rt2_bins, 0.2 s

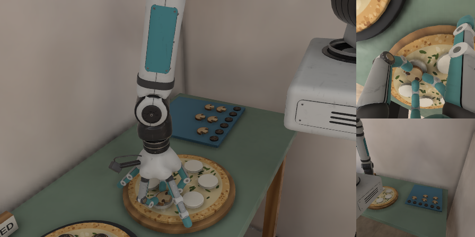R 431 192 38, 0 0 -100, -22 -98 0, 30, tips 0 -23 132, 110 -36 132, 14 18 133, -14 19 133, -108 -35 134. Base. Camera 107 694 574, 41 -78 -47, -89 -44 -5

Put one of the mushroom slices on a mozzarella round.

0 129 128 126 128 128 128 209 128 128 128 128 128 128 128 128 128 128 128 128 128 128 128 128 128 128
